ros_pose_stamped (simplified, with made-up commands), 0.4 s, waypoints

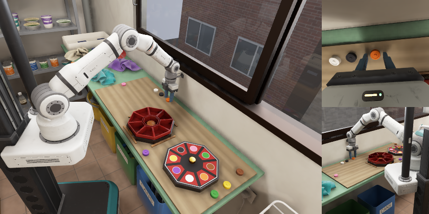R 602 372 857, -1 0 -100, 45 -89 0, 45. Base. Camera 397 -691 1601, 12 79 -61, 99 -10 6
pose: {position: {x: 0.6025, y: 0.3717, z: 0.8568}, orientation: {x: 0.973, y: 0.232, z: -0.003, w: 0.000}}
gripper: {position: 0.0448}
base: {forward: 0.0000, left: 0.0000, turn_left: 0.000}

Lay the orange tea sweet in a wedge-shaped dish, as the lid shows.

pose: {position: {x: 0.6028, y: 0.3709, z: 0.8503}, orientation: {x: 0.972, y: 0.237, z: -0.002, w: 0.000}}
gripper: {position: 0.0305}
base: {forward: -0.0009, left: 0.0000, turn_left: 0.000}
